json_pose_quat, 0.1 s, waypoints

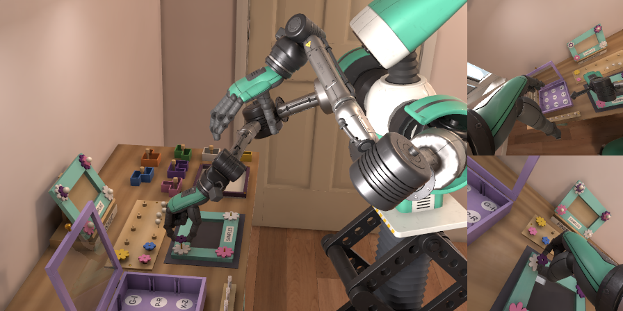R 538 -27 851, 3 0 -100, 97 -23 3, 11, tips 15 29 124, 16 65 125, 7 45 63, -10 42 56, -22 41 51. L 419 125 1188, 0 0 -100, -100 0 0, 96, tips 15 12 123, 21 -106 124, 4 -106 125, -13 -107 122, -28 -104 102. Camera 616 1190 1617, -15 -90 -41, -99 15 2
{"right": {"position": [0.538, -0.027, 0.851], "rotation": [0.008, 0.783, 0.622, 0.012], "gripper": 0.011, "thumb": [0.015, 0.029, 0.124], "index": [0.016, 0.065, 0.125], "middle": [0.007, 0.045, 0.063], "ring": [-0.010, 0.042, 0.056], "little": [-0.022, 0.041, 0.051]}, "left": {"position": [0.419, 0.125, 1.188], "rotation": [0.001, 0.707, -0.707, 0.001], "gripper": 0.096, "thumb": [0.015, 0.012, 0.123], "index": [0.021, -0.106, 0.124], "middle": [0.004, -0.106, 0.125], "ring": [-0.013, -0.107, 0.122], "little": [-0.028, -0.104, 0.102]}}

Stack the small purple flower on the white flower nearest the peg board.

{"right": {"position": [0.538, -0.026, 0.851], "gripper": 0.000, "thumb": [0.016, 0.042, 0.120], "index": [0.017, 0.052, 0.121], "middle": [0.007, 0.044, 0.063], "ring": [-0.010, 0.041, 0.057], "little": [-0.021, 0.040, 0.052]}, "left": {"position": [0.419, 0.125, 1.187], "rotation": [0.000, 0.707, -0.707, 0.000]}}
